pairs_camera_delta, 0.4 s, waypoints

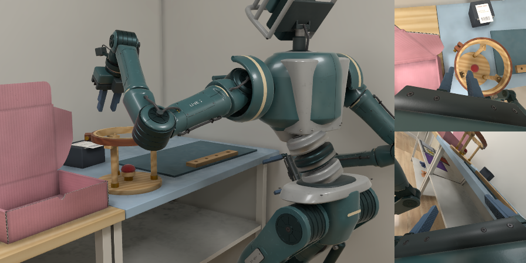R 267 162 1739, -96 23 -18, -28 -86 42, 110. L -259 -72 1393, -32 78 54, 83 -5 55, 30. Base. Camera 1240, 0 -98 -18

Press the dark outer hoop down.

done
